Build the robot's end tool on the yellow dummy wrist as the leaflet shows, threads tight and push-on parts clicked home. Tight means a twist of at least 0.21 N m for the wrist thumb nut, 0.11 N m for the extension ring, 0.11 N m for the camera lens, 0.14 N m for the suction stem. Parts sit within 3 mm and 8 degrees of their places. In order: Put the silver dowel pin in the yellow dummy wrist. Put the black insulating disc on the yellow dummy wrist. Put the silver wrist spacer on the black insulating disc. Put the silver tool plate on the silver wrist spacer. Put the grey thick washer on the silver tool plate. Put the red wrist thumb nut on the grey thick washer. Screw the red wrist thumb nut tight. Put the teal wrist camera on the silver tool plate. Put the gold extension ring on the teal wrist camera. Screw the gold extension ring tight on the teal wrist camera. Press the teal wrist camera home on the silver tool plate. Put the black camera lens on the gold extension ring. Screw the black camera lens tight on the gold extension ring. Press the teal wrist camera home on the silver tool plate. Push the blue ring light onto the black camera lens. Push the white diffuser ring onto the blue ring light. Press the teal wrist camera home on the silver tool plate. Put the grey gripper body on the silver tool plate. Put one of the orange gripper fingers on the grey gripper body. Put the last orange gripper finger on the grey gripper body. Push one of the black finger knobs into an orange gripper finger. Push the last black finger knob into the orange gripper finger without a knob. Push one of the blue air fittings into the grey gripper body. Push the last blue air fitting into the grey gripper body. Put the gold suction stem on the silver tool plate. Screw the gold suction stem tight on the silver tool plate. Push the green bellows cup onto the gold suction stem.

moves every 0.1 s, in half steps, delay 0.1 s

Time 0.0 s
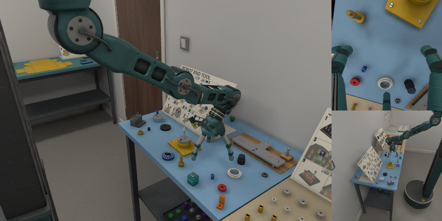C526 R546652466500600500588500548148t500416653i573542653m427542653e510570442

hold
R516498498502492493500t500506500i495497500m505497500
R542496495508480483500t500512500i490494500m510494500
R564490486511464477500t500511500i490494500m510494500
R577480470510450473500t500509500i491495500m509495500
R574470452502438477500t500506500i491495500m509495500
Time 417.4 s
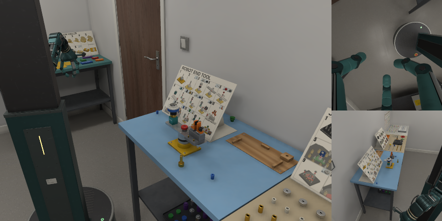C526 R361622640500600501459501409055t500444652i522513652m478513653e345599569

B555495417
B555494417
B556494417
B557495417
B556495417
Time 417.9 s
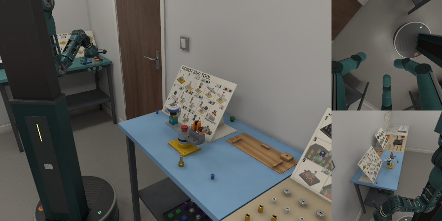C526 R388622660500600500435501424055t500444652i522513652m478513653e353599599

B556494416
B556494417
B555495420
B553495422
B552495422
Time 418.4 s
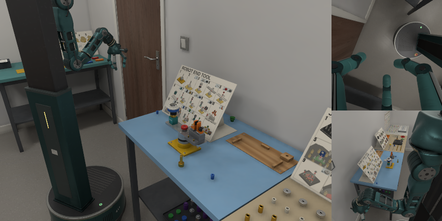C526 R427622672500600500413500452055t500444652i522513652m478513653e371599624

B551495423
B550495426
B548496431
B545496435
B543496437
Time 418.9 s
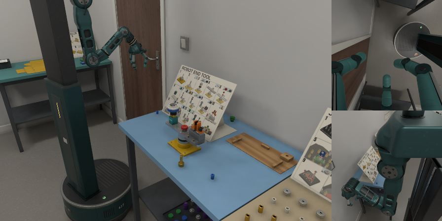C526 R457622671500600500403500476055t500444652i522513652m478513653e393599641

B541497442
B538497448
B535497451
B532498456
B529498463
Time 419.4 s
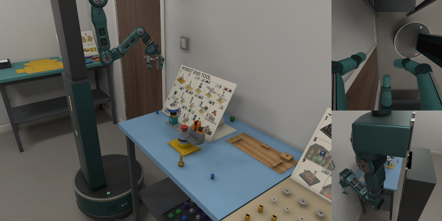C526 R483622663500600500400500499055t500444652i522513652m478513653e412599649

R498500500 B526498467
B523499473
B519499479
B515499482
R498498500500498500500 B511499485
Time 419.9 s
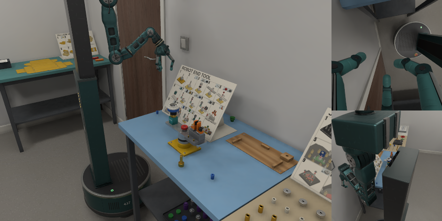C526 R497622657500600500401500512055t500444652i522513652m478513653e424599652

B508499490
B505499494
hold
hold
hold
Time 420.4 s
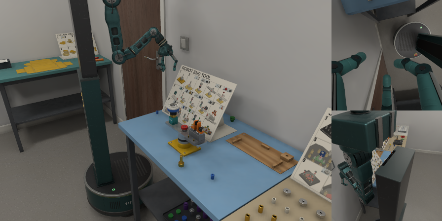C526 R500622657500600500401500514055t500444652i522513652m478513653e426599652

hold
hold
hold
hold
hold
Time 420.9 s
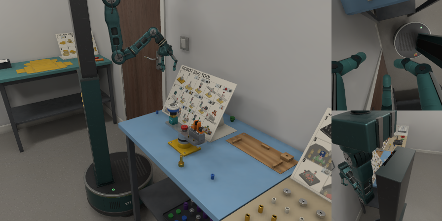C526 R500622656500600500401500514055t500444652i522513652m478513653e426599652

hold
B500500500
R500506500
R500514500e500514500
R500520500e502524500
R500526500e502532501
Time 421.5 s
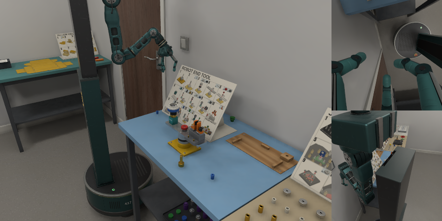C526 R499624656500600500401500514055t500444652i522513652m478513653e426602652

R502532500e502534500
R500540500e500538500
R500548500e496540499
R500552500e494542500
R500546500e496542499
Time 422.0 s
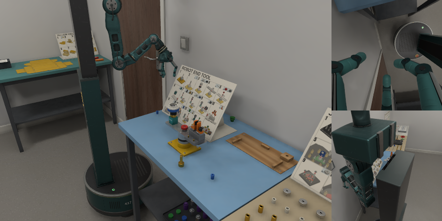C526 R500635656500600500401500514055t500444652i522513652m478513653e425612652

R500540500e500540500
R500540500e500540500
R500540500e500540500
R500542500e500540500
R500538500e500540500
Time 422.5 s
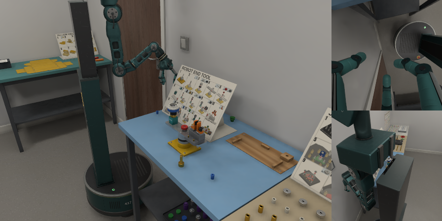C526 R500648656500600500401500514055t500444652i522513652m478513653e425623652

R500536500e502540500
R500540500e500540500
R500542500e500540500
R500540500e500540500
R500538500e502540500
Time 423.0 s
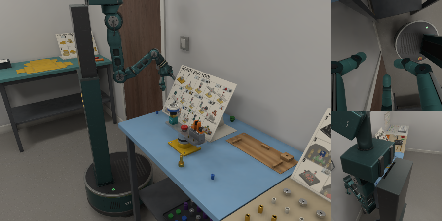C526 R500658656500600500401500514055t500444652i522513652m478513653e425634652

R500540500e500540500
R500542500e500540500
R500540500e500540500
R500538500e500540500
R500538500e500540500
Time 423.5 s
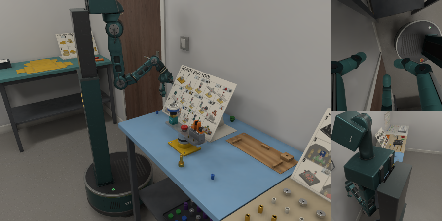C526 R500668656500600500401500514055t500444652i522513652m478513653e425645652

R500538500e500540500
R500540500e500540500
R500540500e500540500
R500538500e500540500
R500538500e500540500
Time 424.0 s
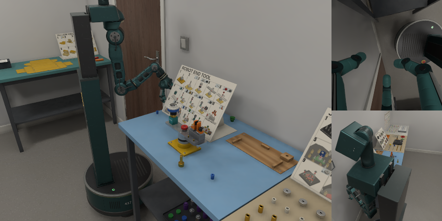C526 R500679656500600500401500514055t500444652i522513652m478513653e425656652

R500540500e500540500
R500542500e500540500
R500540500e500540500
R500538500e500540500
R500538500e500540500
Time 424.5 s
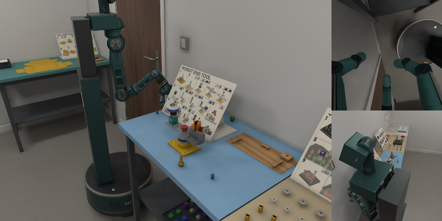C526 R500691656500600500401500514055t500444652i522513652m478513653e425667652

R500540500e500540500
R500540500e500540500
R500540500e500540500
R500540500e500540500
R500534500e502540501
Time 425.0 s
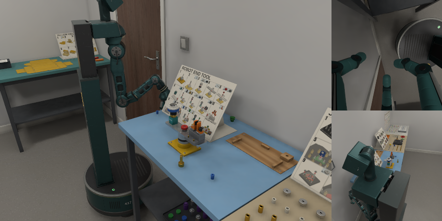C526 R500702656500600500401500514055t500444652i522513652m478513653e425678652

R500528500e506540500
R500520500e506530500
R500512500e502516501
hold
hold
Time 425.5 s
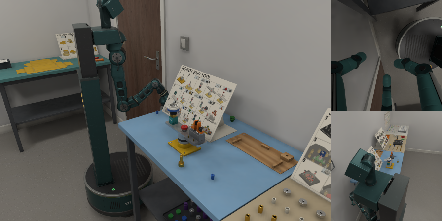C526 R500707656500600500401500514055t500444652i522513652m478513653e426684652

hold
hold
R515478492494506493500
R530452482490514484500
R541432475486518479500
R546424472486520477500
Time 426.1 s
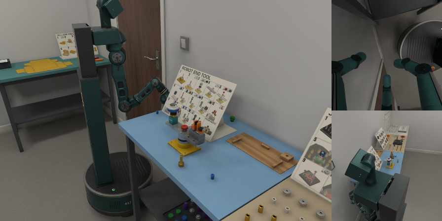C526 R504700653508600495403509520055t500444652i522513652m478513653e432684653

R550420471485520475500
R550420471485520473500
R550420471486520470500
R550420471488520470500
R550420469488520470500
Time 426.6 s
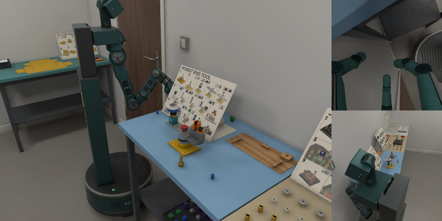C526 R518678645530593479414536535055t500444652i522513652m478513653e446681656

R552422470488520470500
R548426471491518471500
R543432475493516473500
R536444479494512477500
R527458483496508483500
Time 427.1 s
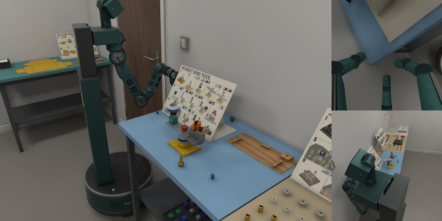C526 R532656636549579464434561545055t500444652i522513652m478513653e458677658

R514478490496506491500
hold
hold
hold
Ri498499500m502499499
